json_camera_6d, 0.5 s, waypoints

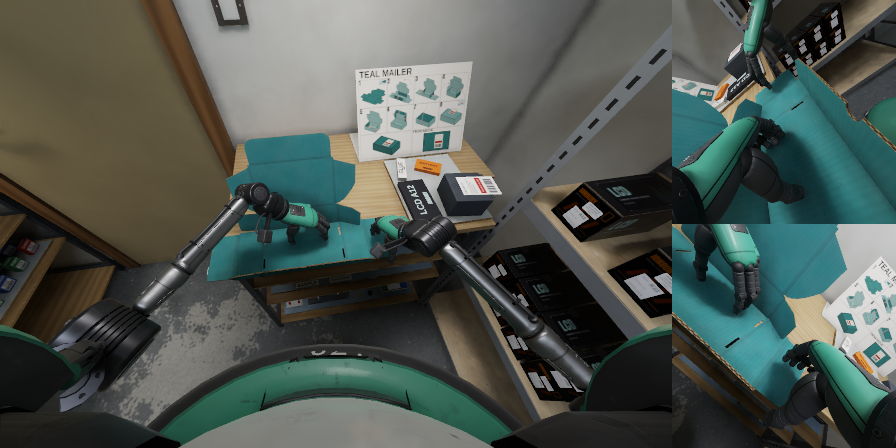R 129 60 642, -1 58 81, -33 -77 54, 83, tips 15 -2 125, 21 96 126, 4 96 125, -12 97 121, -27 94 107. L -81 43 676, 0 59 81, -98 16 -12, 75, tips 15 -2 125, 20 -97 125, 4 -88 124, -13 -91 122, -27 -93 108. Base. Head 0 53. Camera 1409, 0 -59 -81
{"right": {"position": [0.129, 0.060, 0.642], "rotation": [-0.942, 0.265, -0.204, -0.334, -0.770, 0.543], "gripper": 0.083, "thumb": [0.015, -0.002, 0.125], "index": [0.021, 0.096, 0.126], "middle": [0.004, 0.096, 0.125], "ring": [-0.012, 0.097, 0.121], "little": [-0.027, 0.094, 0.107]}, "left": {"position": [-0.081, 0.043, 0.676], "rotation": [0.202, 0.793, -0.575, -0.979, 0.162, -0.121], "gripper": 0.075, "thumb": [0.015, -0.002, 0.125], "index": [0.020, -0.097, 0.125], "middle": [0.004, -0.088, 0.124], "ring": [-0.013, -0.091, 0.122], "little": [-0.027, -0.093, 0.108]}, "base": [0.000, 0.000, 0.000], "head": [-0.001, 0.918]}

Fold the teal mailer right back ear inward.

{"right": {"position": [0.083, 0.017, 0.683], "rotation": [-0.979, 0.158, -0.131, -0.205, -0.797, 0.567], "gripper": 0.083, "thumb": [0.015, -0.002, 0.125], "index": [0.021, 0.096, 0.126], "middle": [0.004, 0.096, 0.125], "ring": [-0.012, 0.097, 0.121], "little": [-0.028, 0.097, 0.106]}, "left": {"position": [-0.083, 0.049, 0.684], "rotation": [0.205, 0.788, -0.580, -0.978, 0.150, -0.142], "gripper": 0.075, "thumb": [0.015, -0.003, 0.125], "index": [0.021, -0.091, 0.125], "middle": [0.003, -0.095, 0.126], "ring": [-0.013, -0.091, 0.122], "little": [-0.027, -0.093, 0.108]}, "base": [0.000, 0.000, 0.000], "head": [0.001, 0.917]}
